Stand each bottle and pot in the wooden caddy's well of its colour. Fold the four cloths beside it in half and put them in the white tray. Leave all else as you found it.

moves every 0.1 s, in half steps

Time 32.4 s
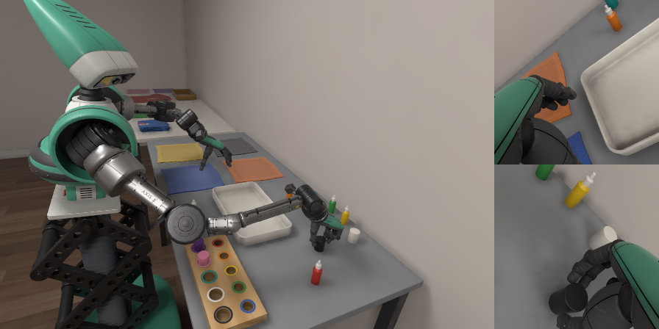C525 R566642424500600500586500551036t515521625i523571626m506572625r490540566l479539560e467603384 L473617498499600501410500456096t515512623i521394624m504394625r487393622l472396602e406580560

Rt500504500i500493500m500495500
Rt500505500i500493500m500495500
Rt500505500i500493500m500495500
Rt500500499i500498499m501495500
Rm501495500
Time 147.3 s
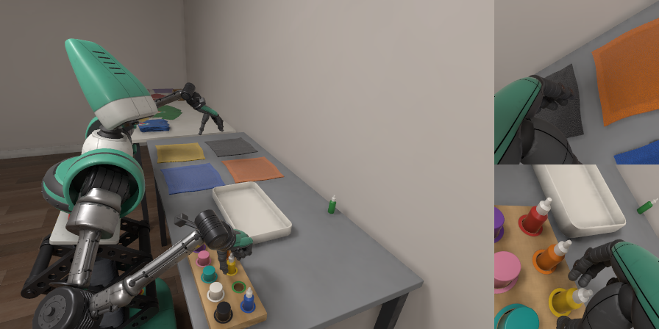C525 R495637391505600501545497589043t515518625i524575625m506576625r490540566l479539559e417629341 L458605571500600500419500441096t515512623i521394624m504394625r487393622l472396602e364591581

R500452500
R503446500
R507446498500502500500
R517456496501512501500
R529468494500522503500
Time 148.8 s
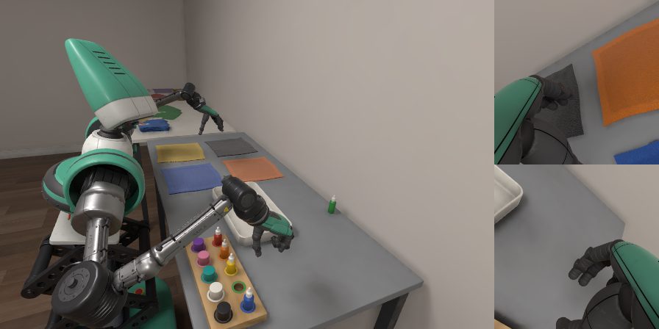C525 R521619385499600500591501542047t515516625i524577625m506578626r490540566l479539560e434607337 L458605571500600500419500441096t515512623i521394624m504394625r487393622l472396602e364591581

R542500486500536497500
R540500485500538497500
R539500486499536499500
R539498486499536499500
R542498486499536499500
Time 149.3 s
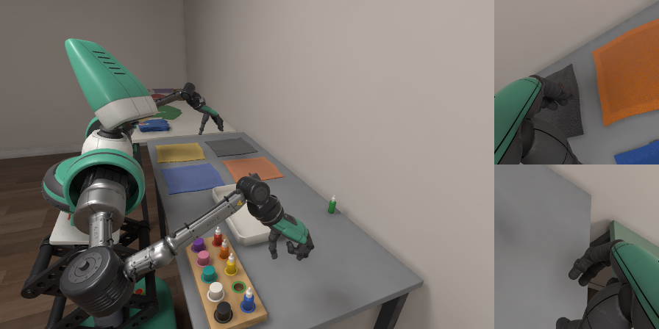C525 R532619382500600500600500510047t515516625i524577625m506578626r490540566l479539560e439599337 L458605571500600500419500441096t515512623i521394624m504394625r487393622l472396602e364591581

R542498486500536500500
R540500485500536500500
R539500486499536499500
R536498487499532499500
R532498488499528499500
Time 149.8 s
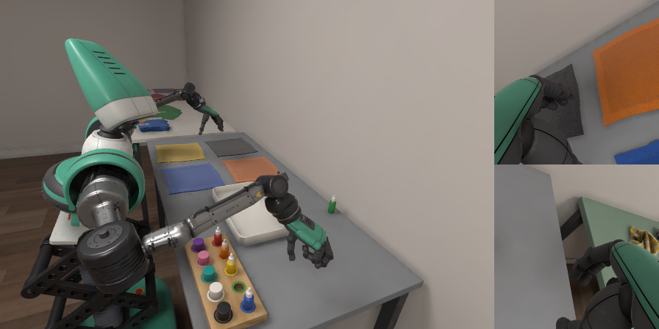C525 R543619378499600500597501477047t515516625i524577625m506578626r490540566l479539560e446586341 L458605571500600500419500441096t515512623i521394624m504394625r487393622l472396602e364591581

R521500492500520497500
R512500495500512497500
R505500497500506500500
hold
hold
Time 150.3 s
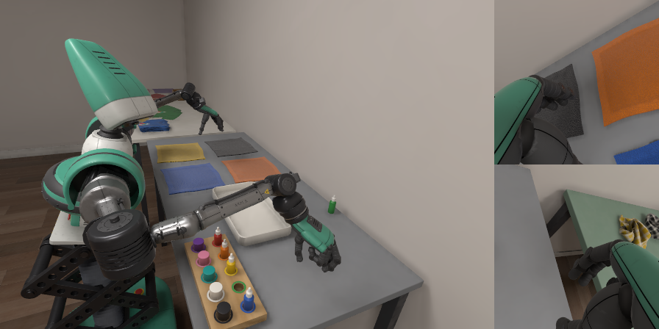C525 R546619377500600500594500467047t515516625i524577625m506578626r490540566l479539560e449582343 L458605571500600500419500441096t515512623i521394624m504394625r487393622l472396602e364591581

hold
B500500507
B500500520
B501500536
B501500549
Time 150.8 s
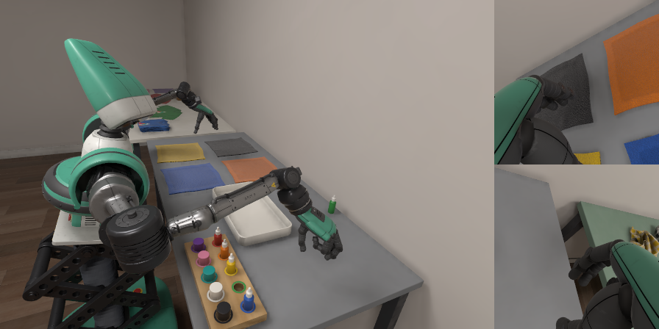C525 R551619390500600500597500474047t515516625i524577625m506578626r490540566l479539560e455582348 L449605577500600500424500435096t515512623i521394624m504394625r487393622l472396602e356591580

R500498503 B501500560
B501500568
B501500573
B501500574
B501500572
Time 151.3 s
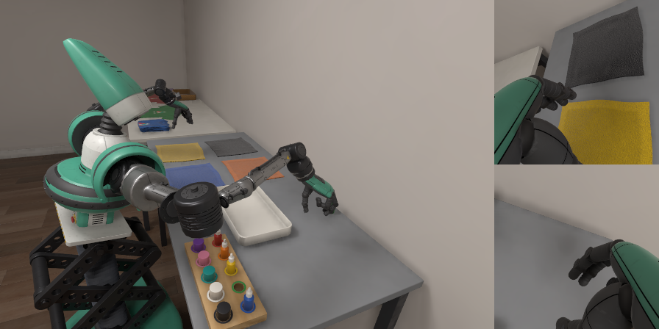C525 R561619438500600500600500500047t515516625i524577625m506578626r490540566l479539560e478582371 L414605593501600500443500418096t515512623i521394624m504394625r487393622l472396602e325591572

B501500566
B501500557
B501500546
B501500533
B501500517
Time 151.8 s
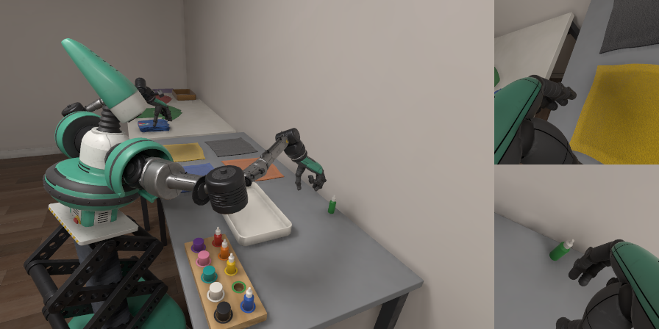C525 R560619471500600500599500517047t515516625i524577625m506578626r490540566l479539560e491582394 L389605598501600500458500409096t515512623i521394624m504394625r487393622l472396602e303591561

hold
hold
hold
hold
hold
R507500501500506500500
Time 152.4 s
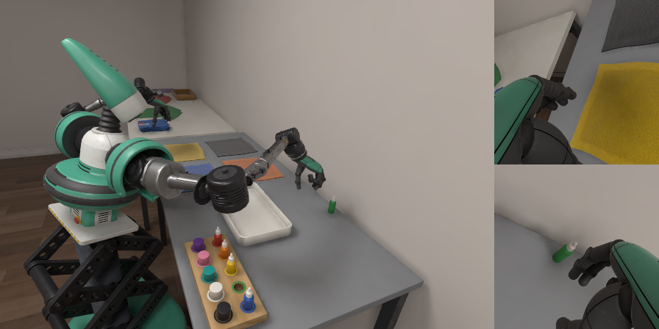C525 R560619472500600500599500517047t515516625i524577625m506578626r490540566l479539560e492582395 L389605599501600500458500409096t515512623i521394624m504394625r487393622l472396602e302591561

R517502502500512500500
R530502505500520500500
R542504508499530499500
R549506509499534499500
R553506510499536499500
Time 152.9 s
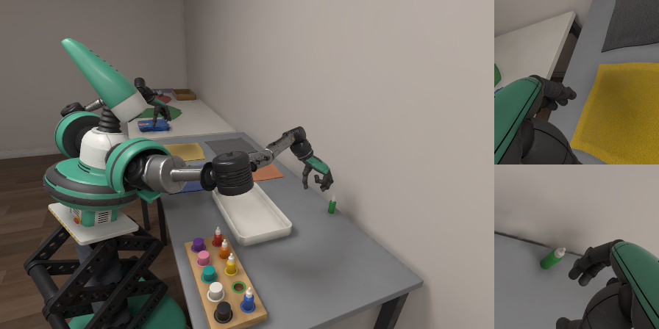C525 R569620473499600500600501496047t515516625i524577625m506578626r490540566l479539560e494574404 L389605598501600500458500409096t515512623i521394624m504394625r487393622l472396602e302591561

R553504510500538497500
R553504510500538497500
R553504510500536497500
R552508511500534497500
R547520513500528497500
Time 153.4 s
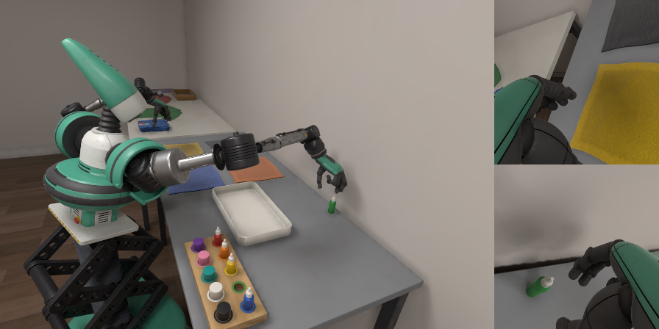C525 R583622476500600500593500463047t515516625i524577625m506578626r490540566l479539560e498570426 L389605598501600500458500409096t515512623i521394624m504394625r487393622l472396602e302591561

R545534513500518500500
R532542510500508500500
R517546505
R507544501500500497500
R501540501
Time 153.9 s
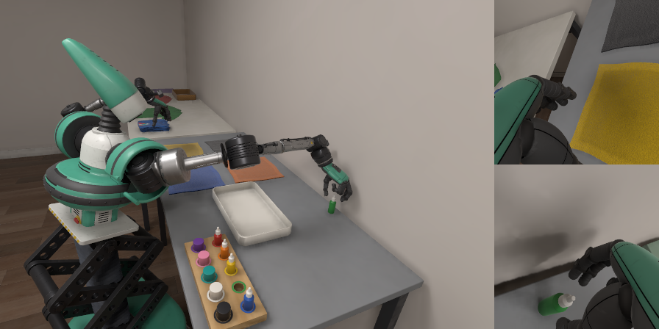C525 R590633479499600500589500455047t515516625i524577625m506578626r490540566l479539560e499577439 L389605598500600500458500409096t515512623i521394624m504394625r487393622l472396602e302591561

R500534500
R499532499t500501500m500499500
R499522499
R501512499i500499500
R501504499
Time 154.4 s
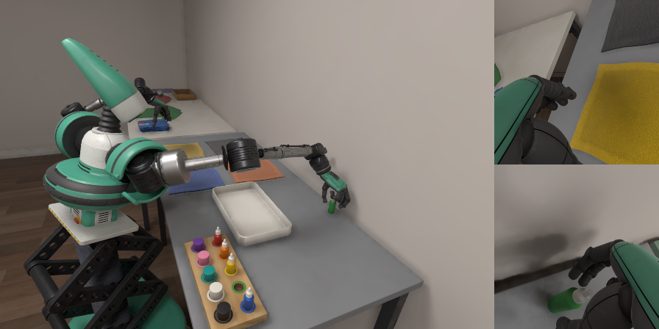C525 R590640479500600500590500456046t515517625i524577625m506577625r490540566l479539560e500579439 L389605598501600500458500409096t515512623i521394624m504394625r487393622l472396602e302591561

hold
hold
R499500499
hold
R499500501
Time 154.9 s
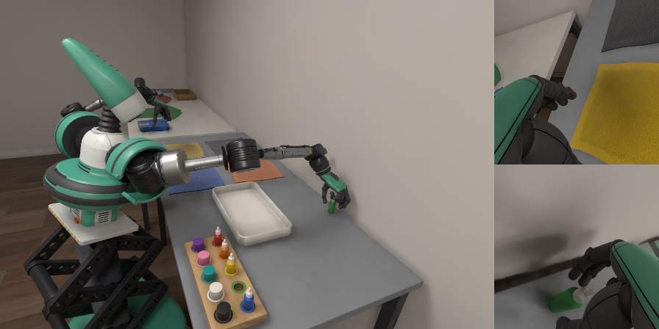C525 R590640479500600500590500456045t515517625i524576625m506577625r490540566l479539560e500579439 L389605598501600500458500409096t515512623i521394624m504394625r487393622l472396602e302591561

R499498501
Rt500505500i500496500m500495500
hold
Rt500505500i500496501m500495500
Rt500505500i500496501m500495500
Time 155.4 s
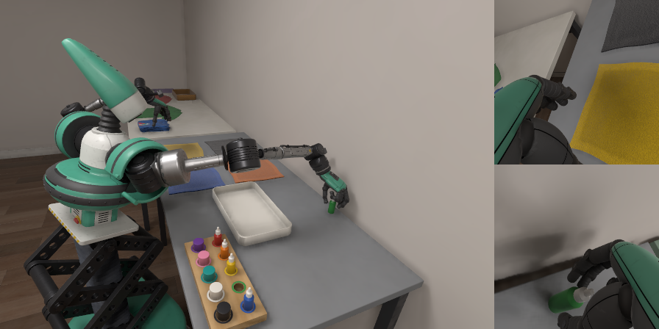C525 R590640479500600500590500456035t515522625i524572626m506571626r490540566l479539560e500579439 L389605598501600500458500409096t515512623i521394624m504394625r487393622l472396602e302591561

Rt500505500i500495500m500495500
Rt500505500i500493500m500494500
Rt500505500i500493500m500494500
Rt500505500i500494500m500494500
Rt500505500i500493500m500494500
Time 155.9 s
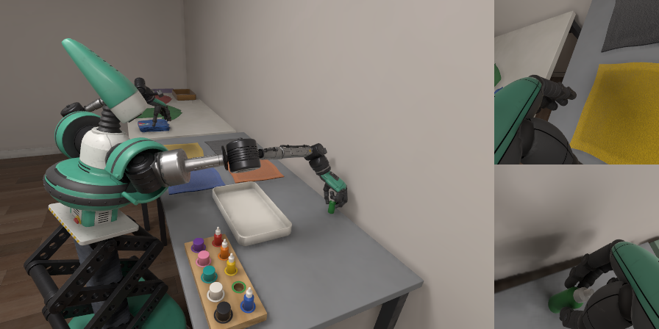C525 R590640479500600500590500456020t515528625i524563626m506563626r490540566l479539560e500579439 L389605598501600500458500409096t515512623i521394624m504394625r487393622l472396602e302591561

Rt500500499i500493499m500500499
Rt501506498i499497498m500497498
Rt501513496i499496498m500495497r500500498l500500498
Rr500500497
Rl501500497
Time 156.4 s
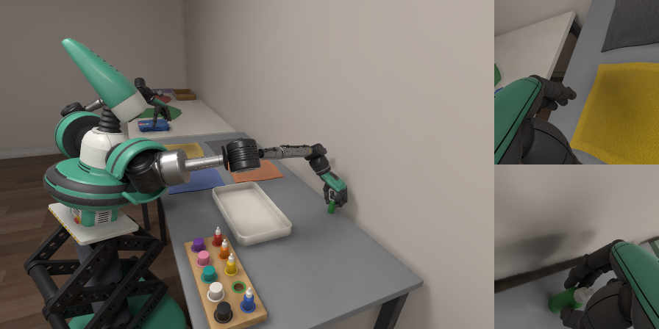C525 R590640479500600500590500456018t515529624i524562626m507562625r490540563l479539558e500579439 L389605598501600500458500409096t515512623i521394624m504394625r487393622l472396602e302591561

Rr500500497
Ri499495498r500500497l501501498
Rl500500498
Ri499494498m499494498r500500497l500500498
Rt501512497l500500498
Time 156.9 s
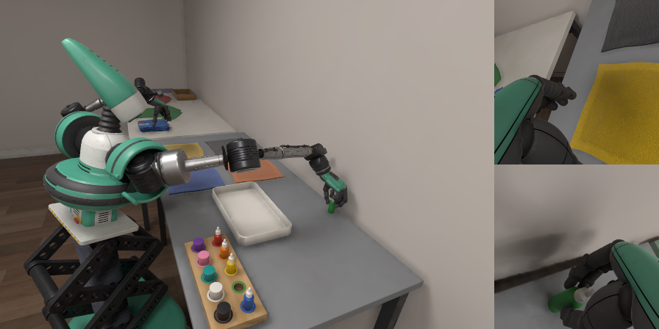C525 R590640479500600500590500456018t515529624i524561625m506562625r491540559l479540554e500579439 L389605598501600500458500409096t515512623i521394624m504394625r487393622l472396602e302591561

Rr500501497l500501498
Rl500501498
R499500501t501513497r499501498l500501498
Rr499501499
R499498501m500494498l500501499
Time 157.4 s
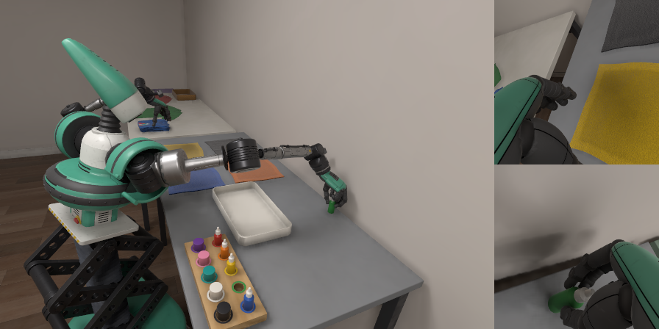C525 R590640479500600500590500455018t515529624i524561625m506562625r490541557l478541551e500579439 L389605598501600500458500409096t515512623i521394624m504394625r487393622l472396602e302591561

R499498501i498493498r500502499
Rt501513496m500493497
R500498500t501514496
R499492499
R499484499
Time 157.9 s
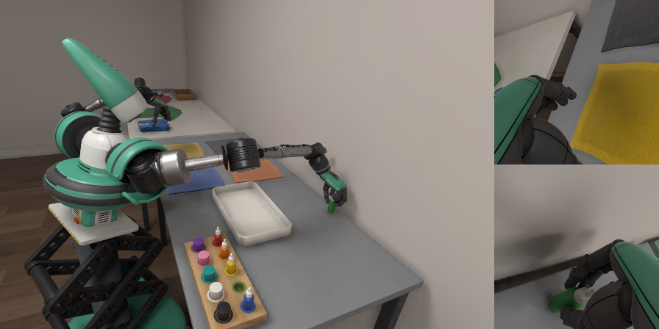C525 R590639480500600500590500456018t515529624i524562625m506562625r490543556l478542551e500579439 L389605599500600500458500409096t515512623i521394624m504394625r487393622l472396602e302591561

R494468497
R491456498
R486454495500494500500
R480458493500488500500
R470462489500478500500
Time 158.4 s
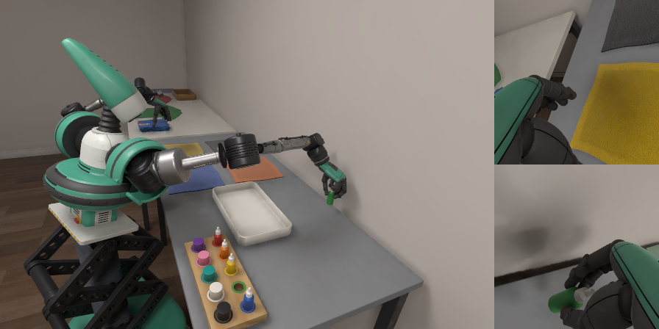C525 R586629478501600500592499461018t515529624i524562625m506562625r490543556l478542551e499573433 L389605599501600500458500409096t515512623i521394624m504394625r487393622l472396602e302591561

R460468488501468501500
R454472488500464503500
R454474488500464503500
R456476493501464501500
R457482494501464501500
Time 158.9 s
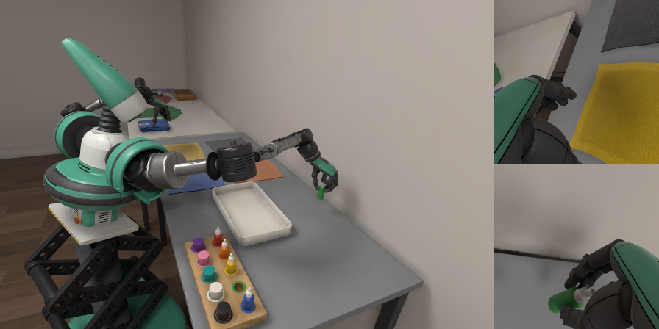C525 R574622475501600500600499493017t515529624i524562625m506562625r490543556l478542551e496571411 L389605598501600500458500409096t515512623i521394624m504394625r487393622l472396602e302591561

R459490495499464501500
R462494498499464501500
R463496499501464501500
R462498498501466501500
R462498498500466503500
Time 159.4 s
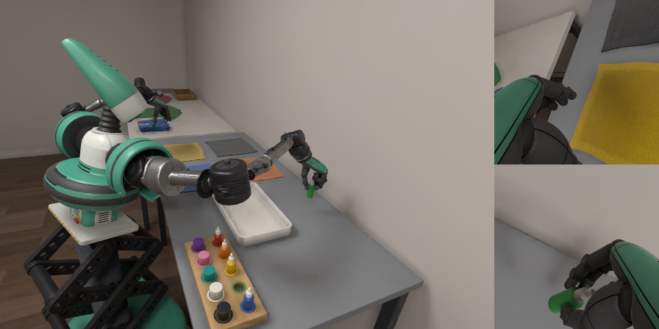C525 R564620474501600500597499525017t515529624i524562625m506562625r490543556l478542551e493579398 L389605598501600500458500409096t515512623i521394624m504394625r487393622l472396602e302591561

R463496499500464503500
R463496499501464501500
R462498498501464501500
R462498498500464500500
R463496499500464500500
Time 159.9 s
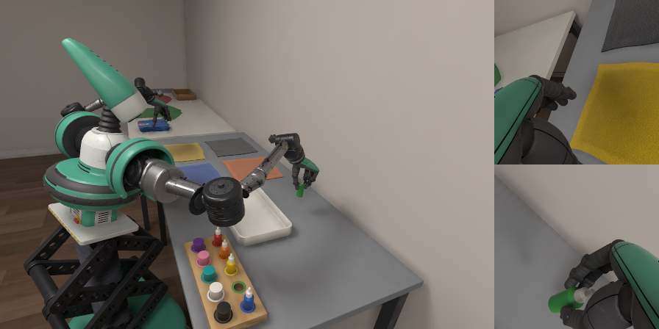C525 R554620474501600500583499556017t515529624i524562625m506562625r490543556l478542551e490589390 L389605598501600500458500409096t515512623i521394624m504394625r487393622l472396602e302591561

R463496499500464503500
R462498498500464503500
R462498498501464501500
R463496499501466501500
R463496499499466501500
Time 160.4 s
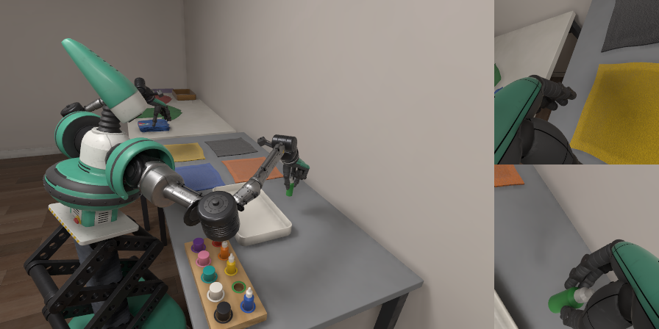C525 R544619473500600500561499579017t515529624i524562625m506562625r490543556l478542551e487597386 L389605598501600500458500409096t515512623i521394624m504394625r487393622l472396602e302591561

R464496498499464501500
R466496499501468501500
R470498497501472501500
R480498498499480501500e495500493
R487498499499488501500
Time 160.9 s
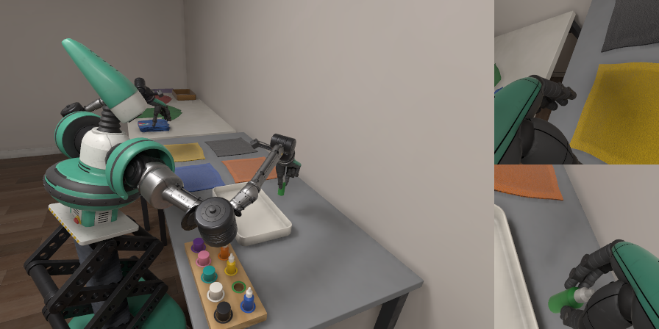C525 R537618473500600500539500592017t515529624i524562625m506562625r490543556l478542551e486600385 L389605598501600500458500409096t515512623i521394624m504394625r487393622l472396602e302591561

hold
hold
Rt500514496m500492497
hold
hold
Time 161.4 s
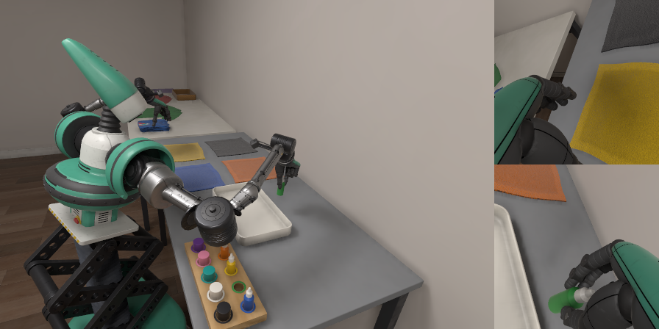C525 R536618473500600500538500592017t515529624i524561625m506562625r490543556l478542551e486600385 L389605598501600500458500409096t515512623i521394624m504394625r487393622l472396602e302591561

B500500493
B500500479
B500500463
B500500450
B500500440
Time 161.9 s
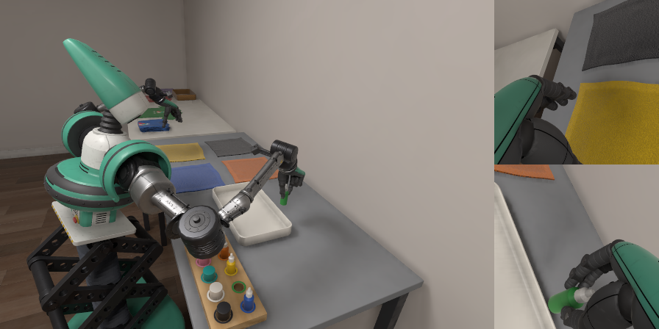C525 R538618453500600500549500587017t514529624i524561625m506562625r490543556l478542551e479600374 L407605595501600500448500415096t515512623i521394624m504394625r487393622l472396602e313591567

B500500432
B500500427
B500500427
B500500430
B500500437
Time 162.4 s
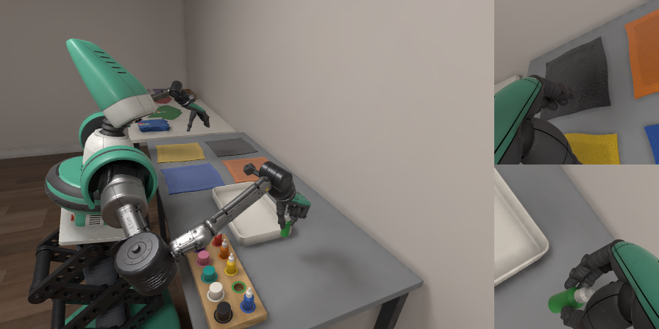C525 R533619410500600500570500571017t514529624i524561625m506562625r490543556l478542551e456600349 L444605582500600500427500431096t515512623i521394624m504394625r487393622l472396602e345591579

B500500447
B500500460
B500500474
hold
hold
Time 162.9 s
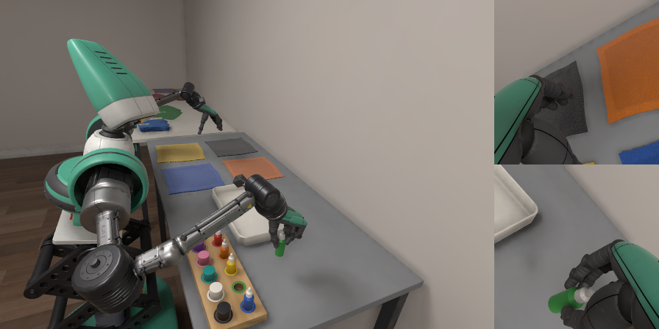C525 R528619394500600500577500564017t514529624i524561625m506562625r490543556l478542551e442600339 L457605574500600500421500439096t515512623i521394624m504394625r487393622l472396602e362591581

hold
hold
hold
R491502495500494500500
R479502487500488500500
R462506477500480500500
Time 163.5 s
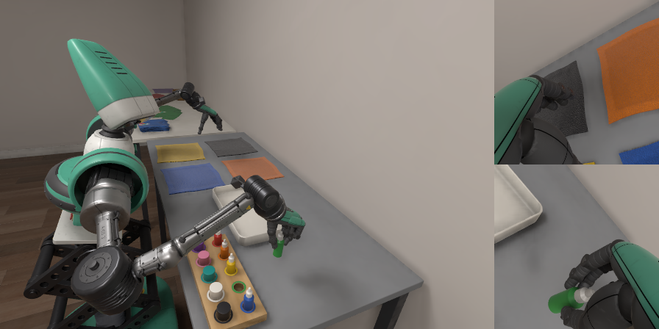C525 R526619393500600500574500567017t514529624i524561625m506562625r490543556l478542551e441602339 L457605574500600500421500439096t515512623i521394624m504394625r487393622l472396602e362591581

R447508469500470500500
R440510462501464501500
R438512461501462501500
R437514462500462503500
R441514464499464501500
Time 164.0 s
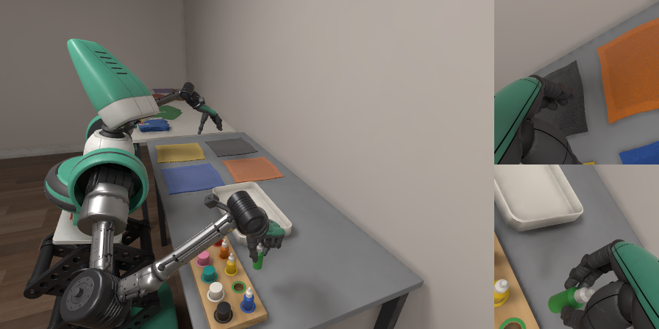C525 R511622383500600500551499586017t514529624i524561625m506562625r490543556l478542551e433616340 L457605574500600500421500439096t515512623i521394624m504394625r487393622l472396602e362591581

R453516471499472501500
R465522479500482503500e475520501
R477526487
R487528494
R493528496
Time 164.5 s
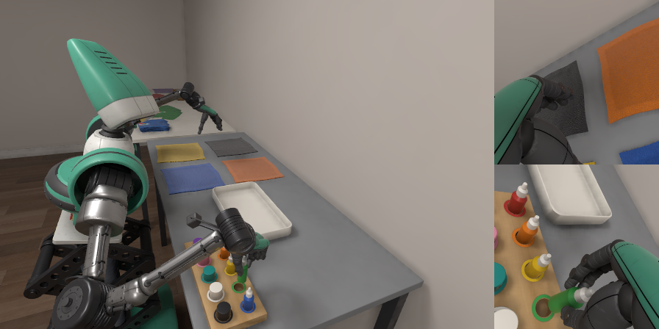C525 R503628378500600500538500593017t514529624i524561625m506562625r490543556l478542551e427622341 L457605574500600500421500439096t515512623i521394624m504394625r487393622l472396602e362591581

R494524497
R496516499
R496508499
R499504499
hold
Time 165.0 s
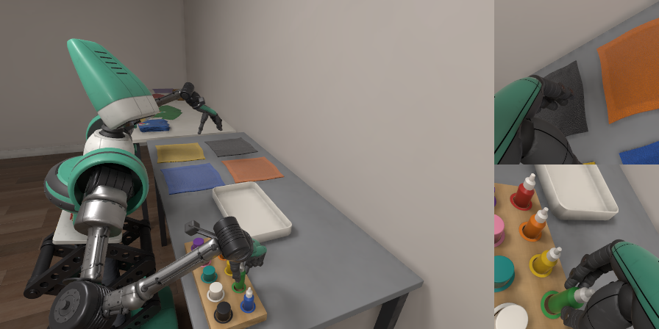C525 R502632377500600500538500593017t514529624i524561625m506562625r490543556l478542551e425624341 L457605574500600500421500439096t515512623i521394624m504394625r487393622l472396602e362591581

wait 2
Rt501514496m500491496
hold
R499498499
hold
R499500499
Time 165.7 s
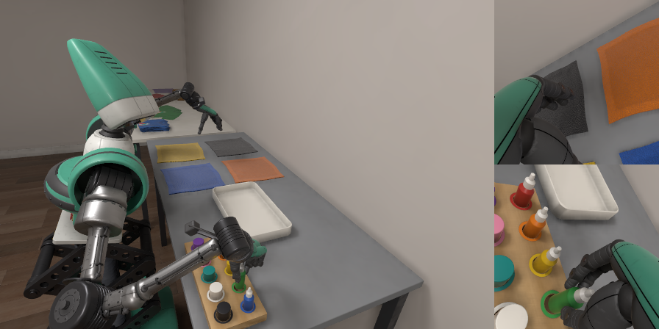C525 R502632377500600500538500593017t514529624i524561625m507562625r490543556l478542551e425624341 L457605574500600500421500439096t515512623i521394624m504394625r487393622l472396602e362591581

hold
hold
R497500500501500496500
R496502502501500493500
R496504502500500492500
R496502502
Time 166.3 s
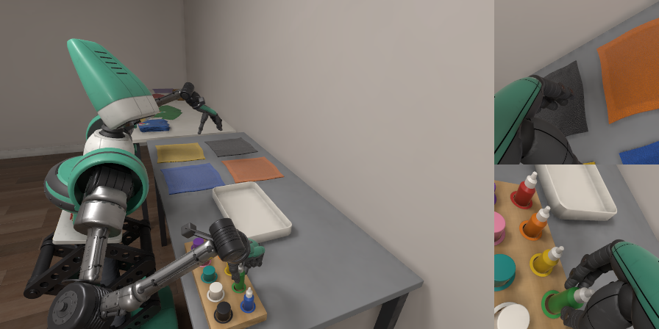C525 R502633377504600500538498592017t514529624i524561625m507562625r490543556l478542551e423627342 L457605574500600500421500439096t515512623i521394624m504394625r487393622l472396602e362591581

R497502500
R499504499
R500506500
R500508500
R499510501
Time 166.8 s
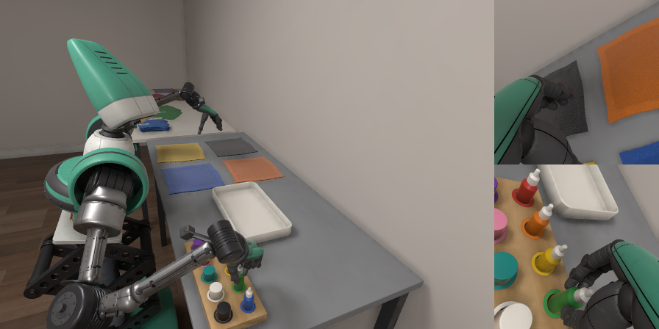C525 R502634377504600500538498593017t514529624i524561625m507562625r490543556l478542551e422628342 L457605574500600500421500439096t515512623i521394624m504394625r487393622l472396602e362591581

R499512501
R500514500
R499512499
R499510499
R500508500
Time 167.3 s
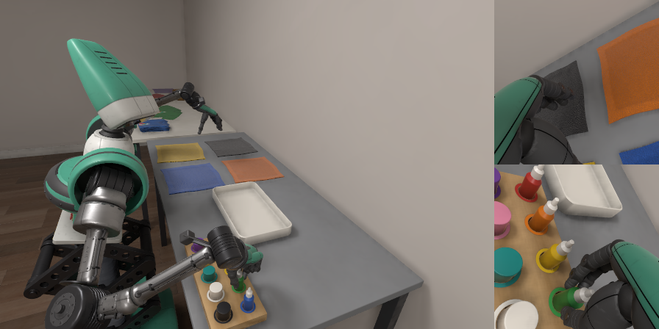C525 R501638377504600500538498593017t514529624i524561625m507562625r490543556l478542551e421629343 L457605574500600500421500439096t515512623i521394624m504394625r487393622l472396602e362591581

hold
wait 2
Rt501507498i500497499m500495498
Rt500501500i500499500m500499500
Rt500499500i500501500m500501500
Rt500499500i500502500m500502500
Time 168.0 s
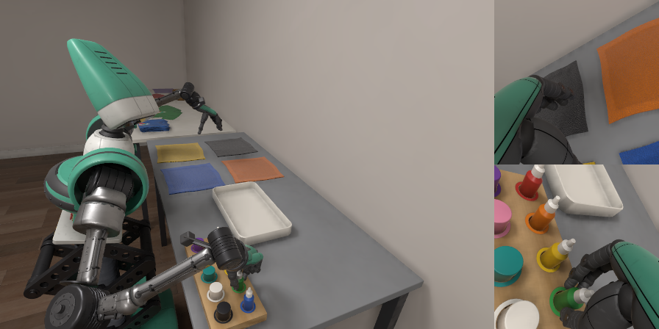C525 R501638377504600500538498593020t515527625i524562626m507563625r490543556l478542551e421629343 L457605574500600500421500439096t515512623i521394624m504394625r487393622l472396602e362591581

Rt500498500i500503500m500502500
Rt500498500i500503500m500503500
Rt500493500i500509500m500509500r500500503l500498502
Rt500491500i500511500m500511500r500499504l501497503
Rt500493500r500498507l501498505
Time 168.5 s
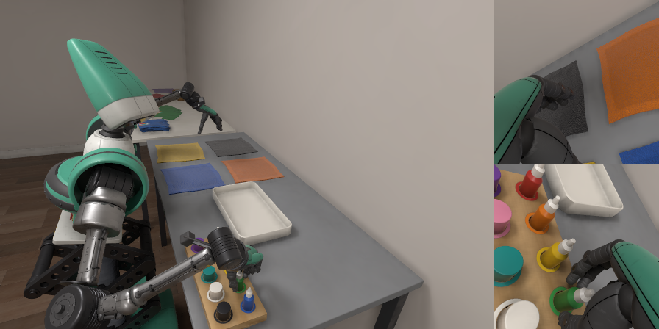C525 R501638377504600500538498593036t514521625i524572625m507572625r490542558l478540553e421629343 L457605574500600500421500439096t515512623i521394624m504394625r487393622l472396602e362591581

hold
Rr500501503l500500503
Rt501500500r500500502
Rr500500502l500500502
Rr500499502
Rl500500502
Rr500499501
hold
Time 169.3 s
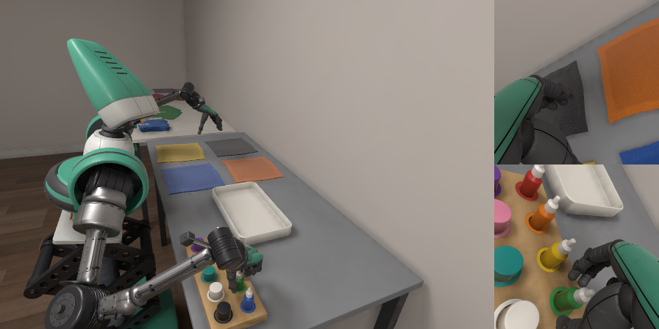C525 R501638377504600500538498593043t515518624i524576625m507576625r490540566l478539559e421629343 L457605574500600500421500439096t515512623i521394624m504394625r487393622l472396602e362591581

R500496500
R500488500
R500474500
R500458500
R501448501
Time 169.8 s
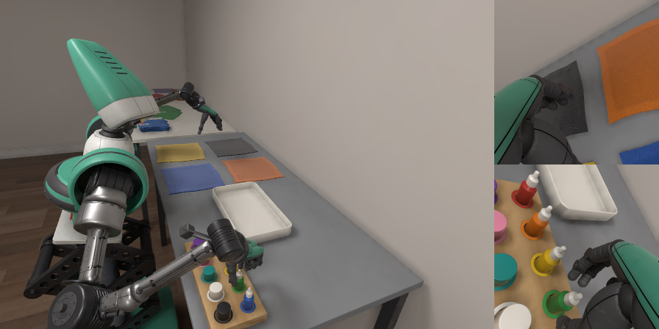C525 R501632377504600500538498593043t515518625i524576625m507576625r490540566l478539559e423627342 L457605574500600500421500439096t515512623i521394624m504394625r487393622l472396602e362591581

R503444505
R512448516500504500500
R526456537500514503500
R539466556500522506500e533452487
R546472571500526506500e540438488
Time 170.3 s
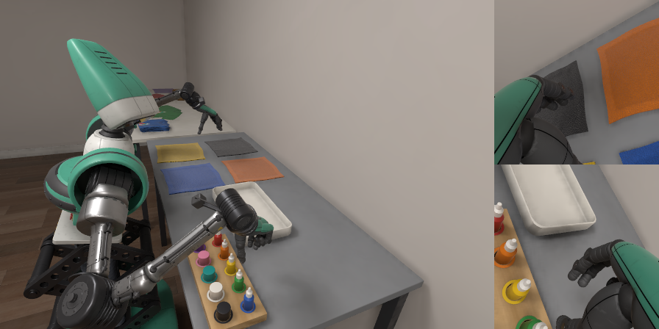C525 R507620387502600500548500588043t515518625i524576625m507576625r490540566l478539559e431618340 L457605574500600500421500439096t515512623i521394624m504394625r487393622l472396602e362591581

R546478581500526503500t500503500i499498500m499499500
R539486588501524501500t500508499i499496499m499497499r500500498l501500499
R532492593500520500500t500502500i500499500m500499500r499500500l501500500
R525496598501518499500t500499500r500500501
R521498599501516499500r500500501
